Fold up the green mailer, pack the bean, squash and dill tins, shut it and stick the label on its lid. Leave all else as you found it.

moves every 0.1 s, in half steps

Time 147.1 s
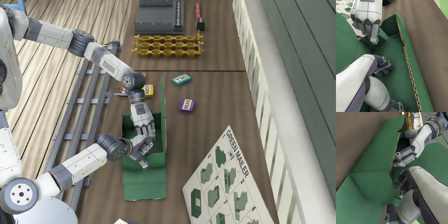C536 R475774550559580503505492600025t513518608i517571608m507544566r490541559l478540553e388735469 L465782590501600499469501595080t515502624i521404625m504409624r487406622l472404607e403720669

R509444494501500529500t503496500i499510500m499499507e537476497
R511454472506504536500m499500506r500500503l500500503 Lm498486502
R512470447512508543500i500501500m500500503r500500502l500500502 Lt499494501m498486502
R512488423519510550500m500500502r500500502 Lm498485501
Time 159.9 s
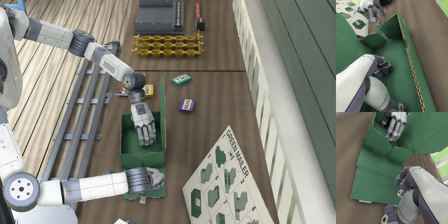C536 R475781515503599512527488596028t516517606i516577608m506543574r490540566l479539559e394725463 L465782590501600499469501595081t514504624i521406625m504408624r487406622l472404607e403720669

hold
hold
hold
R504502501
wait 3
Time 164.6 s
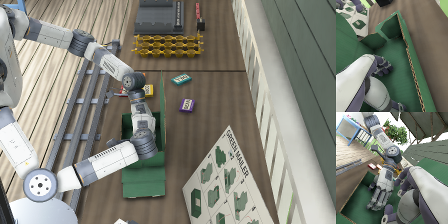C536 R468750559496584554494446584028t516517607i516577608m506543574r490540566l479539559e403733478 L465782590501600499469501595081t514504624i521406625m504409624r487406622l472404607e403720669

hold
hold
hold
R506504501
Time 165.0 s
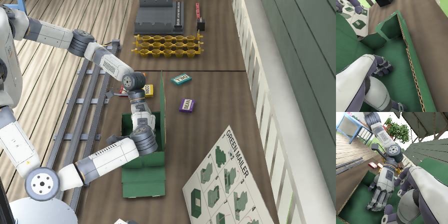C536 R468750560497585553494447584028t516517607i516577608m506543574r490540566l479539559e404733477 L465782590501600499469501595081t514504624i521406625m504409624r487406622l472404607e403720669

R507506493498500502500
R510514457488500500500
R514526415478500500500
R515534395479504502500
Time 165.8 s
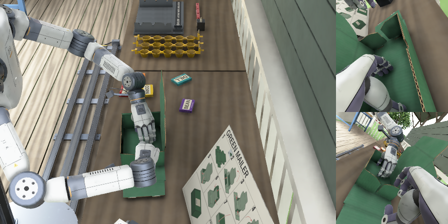C536 R472763526498590544506456590028t516517607i516577608m506543574r490540566l479539559e398727467 L465782590501600499469501595081t514504624i521406625m504409624r487406622l472404607e403720669

R520566412510522510500
R517572442506520509500e489510502
R513572472502518509500
R510550490
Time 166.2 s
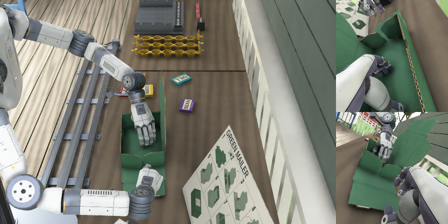C536 R474776515499587548521453586028t516517607i516577608m506543574r490540566l479539559e395730467 L465782590501600499469501595081t514504624i521406625m504409624r487406622l472404607e403720669

R507522497500504502500
hold
hold
R505516505488504500500
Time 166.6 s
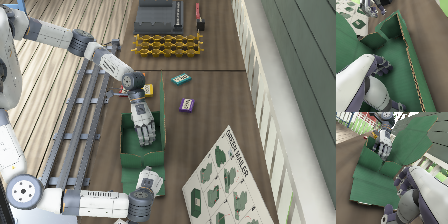C536 R474777515500588548522454586028t516517607i516577608m506543574r490540566l479539559e395731468 L465782590501600499469501595081t514504624i521406625m504409624r487406622l472404607e403720669

R507530507473508501500
R507534507469510500500
R507532505469508500500
R505530507478506500500
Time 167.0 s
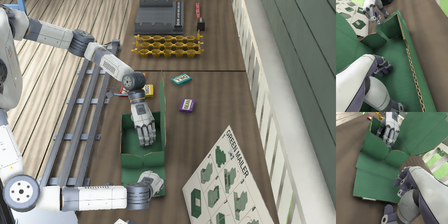C536 R475783516502595530527471592028t516517607i516577608m506543574r490540566l479539559e393729466 L465782590501600499469501595081t514504624i521406625m504409624r487406622l472404607e403720669

R504522509486502499500
R504514511494500501500
R503510515
R503510517
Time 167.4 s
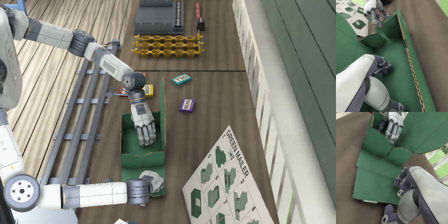C536 R475785518503597523528477593028t516517607i516577608m506543574r490540566l479539559e393729466 L465782590501600499469501595081t514504624i521406625m504409624r487406622l472404607e403720669

R503508517506500501500
R504504513514500503500
R502502511524498502500
R502494509528494501500
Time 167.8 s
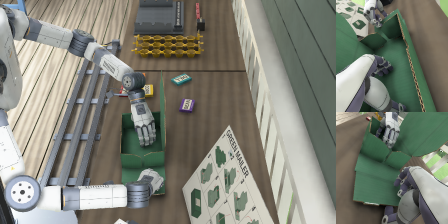C536 R474784520502594534527467590029t515517607i516577608m506543574r490540566l479539559e393731467 L465782590501600499469501595081t514504624i521407625m504409624r487406622l472404607e403720669

R501488504531488499500t502501499
R499478504533482498500
R497472504534476494500
R499466506532474490500
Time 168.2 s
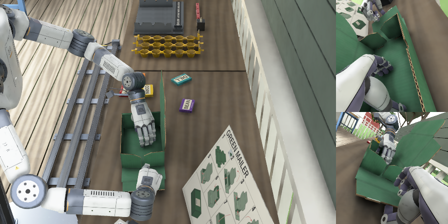C536 R473779521499585552516449584028t517518606i516577608m506543574r490540566l479539559e396733472 L465782590501600499469501595081t514504624i521406625m504409624r487406622l472404607e403720669

R499464508530474489500t500499500
R498460512528478491500t499499500
R497460514524480490500
R500478510513488494500
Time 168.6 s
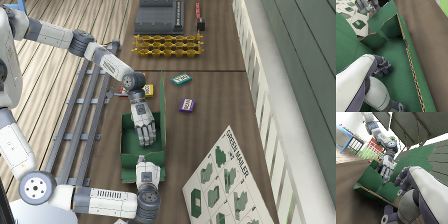C536 R471769524496572569496431572029t516517607i516577608m506543574r490540566l479539559e401734476 L465782590501600499469501595081t514504624i521406625m504409624r487406622l472404607e403720669

hold
hold
hold
R505484515502500502500e497496493
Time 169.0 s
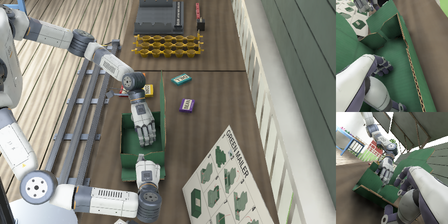C536 R471768524495572569495431572029t516517607i516577608m506543574r490540566l479539559e401734477 L465782590501600499469501595081t514504624i521406625m504409624r487406622l472404607e403720669

R502464531504500501500e492498490
R500454543e488500490
R499454549
R499454559496500501500
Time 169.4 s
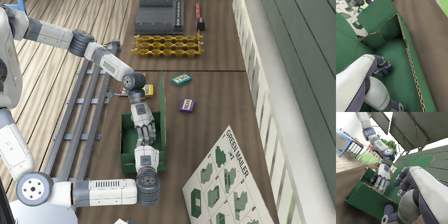C536 R470758534495571570495430571029t516517607i516577608m506543574r490540566l479539559e399734475 L465782590501600499469501595081t514504624i521406625m504409624r487406622l472404607e403720669

R498460565494500501500
R497468571490500500500
R497476573488500500500
R498484575484500499500
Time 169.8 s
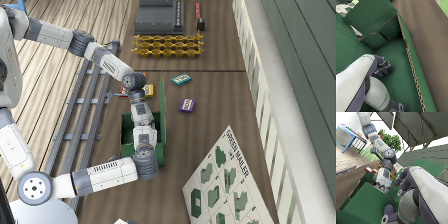C536 R469751548496577564495436577029t516517607i516577608m506543574r490540566l479539559e400734475 L465782590501600499469501595081t514504624i521406625m504409624r487406622l472404607e403720669

R498494575484500501500
R500502569482500499500e520494512
R501508561482500499500e521494510
R503508539e513496508
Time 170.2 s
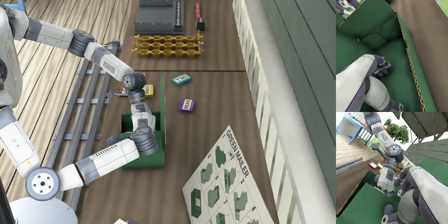C536 R467751562496585553494447584029t516517607i516577608m506543574r490540566l479539559e404733478 L465782590501600499469501595081t514504624i521406625m504409624r487406622l472404607e403720669

hold
hold
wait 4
R506506501
hold
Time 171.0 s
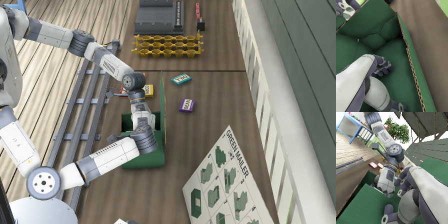C536 R468751562496585553494447584028t516517607i516577608m506543574r490540566l479539559e405733478 L465782590501600499469501595081t514504624i521406625m504409624r487406622l472404607e403720669

R506506501
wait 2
R509504463502502502500
R509506426
R510512410504502501500
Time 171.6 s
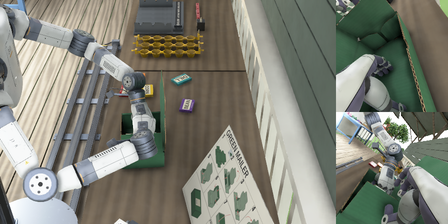C536 R468751555496584554495446584028t516517607i516577608m506543574r490540566l479539559e402732475 L465782590501600499469501595081t514504624i521406625m504409624r487406622l472404607e403720669

R510516412506500501500
R512514415506500501500
R511508417504500501500
R512502411496500499500
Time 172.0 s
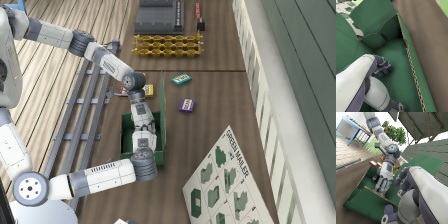C536 R469753537497582557495443582028t516517607i516577608m506543574r490540566l479539559e398730470 L465782590501600499469501595081t514504624i521406625m504409624r487406622l472404607e403720669

R512504403490500500500e498466465
R511522404
R512544411496500501500
R512558413
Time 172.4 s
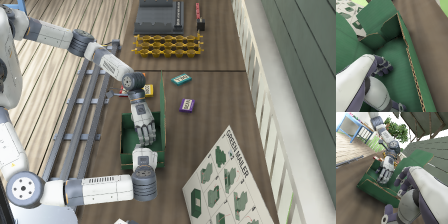C536 R470756517497584553495446584028t516517607i516577608m506543574r490540566l479539559e397725465 L465782590501600499469501595081t514504624i521406625m504409624r487406622l472404607e403720669

R512560415
R508540447
R506518479
hold
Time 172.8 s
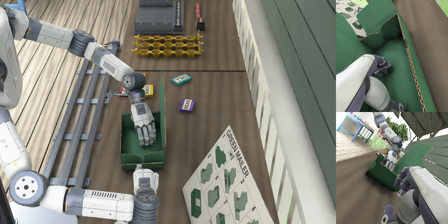C536 R471764505497584553495446584028t516517607i516577608m506543574r490540566l479539559e399725466 L465782590501600499469501595081t514504624i521406625m504409624r487406622l472404607e403720669

hold
hold
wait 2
R506502501
hold
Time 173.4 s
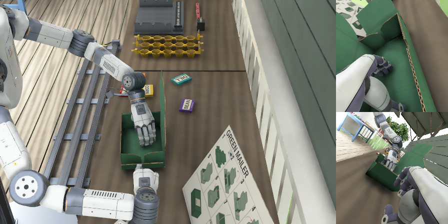C536 R471764505497585553495447585028t516517607i516577608m506543574r490540566l479539559e399725466 L465782590501600499469501595081t514504624i521406625m504409624r487406622l472404607e403720669

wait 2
Rt500500501i500501502m500500501
Rt501496508i500507510m500501511r500500503l500499501
Rt503487515i501517516m499512532r499501525l501497515
Rt498477515i503522514m498541547r497526551l499509538
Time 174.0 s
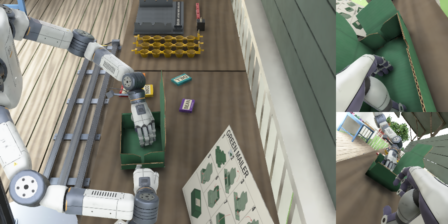C536 R471764505497585553495447585037t517512615i516586618m506544587r490539572l479538562e399725466 L465782590501600499469501595081t514504624i521406625m504409624r487406622l472404607e403720669

Rt498476509i504517507m498555539r497559551l495541547
Rt498485503i504508502m499546519r499560531l491562530
Rt499492500i503505500m500529503r500543506l494553507
Rm500513499r501516498l498527495
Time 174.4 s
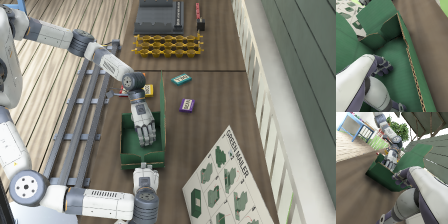C536 R471764505497585553495447585096t515489623i521604625m504600626r488599623l472593608e399725466 L465782590501600499469501595081t514504624i521406625m504409624r487406622l472404607e403720669

Rr500508498l500511495
R502506500t500507502i500496501m500495500r500497499l500495502
R482520499498500502500t500516501i500488500m500488500r500488500l500492504
R458536498494500501500t500516501i500490500m500488500
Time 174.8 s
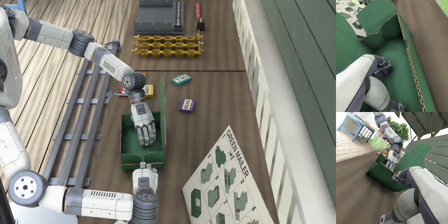C536 R469765505497585552495448585090t515494625i521598627m504600625r488600621l472596607e398725465 L465782590501600499469501595081t514504624i521406625m504409624r487406622l472404607e403720669

R461530525498500502500i500493499m500488500r500487500l501492503e457508480
R483508560504500501500t500510499i500491499m500488500r500488500l501491502
R500490579508500501500t500506500i500489500m500488500r500489500
R503482584508500501500t500506500i500490500m500495500r500495500l500496500
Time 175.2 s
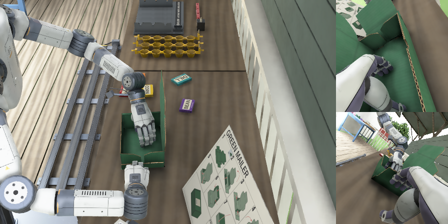C536 R463767515497585553495447585060t515509624i521585625m504584625r488584622l473585610e391728463 L465782590501600499469501595081t514504624i521406625m504409624r487406622l472404607e403720669

R501472586508500501500t500504500m500496500r500497500l500498499
R499470585508500501500t500508500m500499500
R500474579t501518498i500493499m500495499l500499500e504510513
R503482574t500499500i500499500m500499500e508508512
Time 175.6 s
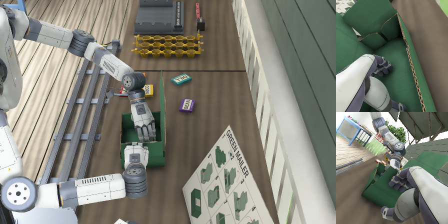C536 R462761532497582557496443582046t515518624i521579625m504580625r488581622l473583609e391731466 L465782590501600499469501595081t514504624i521406625m504409624r487406622l472404607e403720669

R503490570500500500500t500495500i500501500e510510514
R502500567498500500500m500503501
R501510561492500501500
R502516553488500500500i500502500
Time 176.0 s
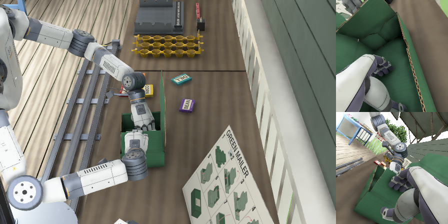C536 R462760546497584555495445584050t515514624i521578625m504580625r488581622l473583609e394733470 L465782590501600499469501595081t514504624i521406625m504409624r487406622l472404607e403720669

R504520547484500499500m500501500
R502526543478500500500i500503500
R502530533472500499500i500503500
R504530525468500498500i500501500
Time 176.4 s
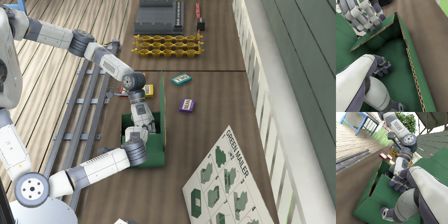C536 R461764554497591541495459591052t515513624i521581625m504579625r488581622l473583609e398733472 L465782590501600499469501595081t514504624i521406625m504409624r487406622l472404607e403720669

R505528517464500499500m500503500
R506528513462500499500i500499500m500503500
R505522507474500499500m500502501
R506512503488500500500t500504500i500499500m500500501r500495500l500495500
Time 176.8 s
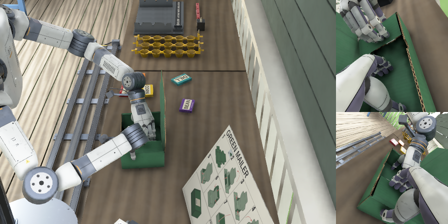C536 R461768556499598519494481598056t515511624i521581625m504582625r488581622l473583609e403730474 L465782590501600499469501595081t514504624i521406625m504409624r487406622l472404607e403720669

Rt500510500i500496500m500497500
Rt501515499i500494500m500496500
R504508501t501518498i500493499m500495499
R504516503487498502500t502529494i500488498m500492498
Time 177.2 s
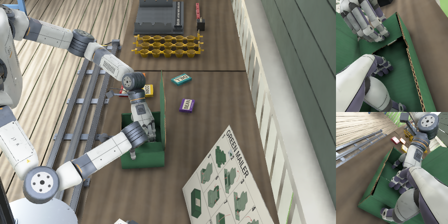C536 R461768555499599517495483598049t515514624i521577625m504579625r488576622l473578609e404730474 L465782590501600499469501595081t514504624i521406625m504409624r487406622l472404607e403720669

R505526505473498501500t503540488i499483496m500490497
R505532507468498498500t504538488m500492498
R504538509470498499500t504539487i499484496m500491499r500494500l500494500
R502540511478498500500t503535488m500493500
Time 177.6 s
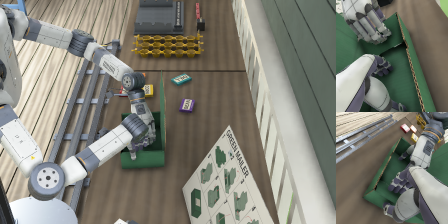C536 R462772553501600495494505600026t516526622i520565623m504569622r488575622l473577609e409728476 L465782590501600499469501595081t514505624i520407625m504409624r487406622l472404607e403720669

R502542511484500501500
R502538511491500502500i500494499
R501536508495498503500i500497500
R501538504499498504500
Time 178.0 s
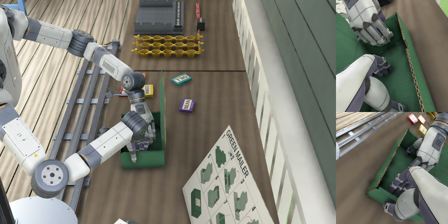C536 R462775553502599487494513599019t516528622i520559622m504564623r488570622l473572609e410728478 L465782590501600499469501595081t513504624i520406625m503409624r487406622l472404607e403720669

R502536502504498503500
R502534500511500504500
R502532498519500506500
R503530496524498504500
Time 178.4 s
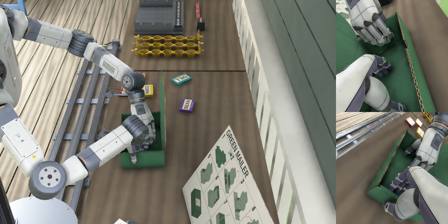C536 R462775552501600494494506600018t516530622i520561622m504564623r488570622l473572609e408728476 L465782590501600499469501595081t513504624i520406625m503409624r487406622l472404607e403720669

R503530496524498504500i500493498
R503528496524500504500
R501528494524500504500
R501526496524498504500
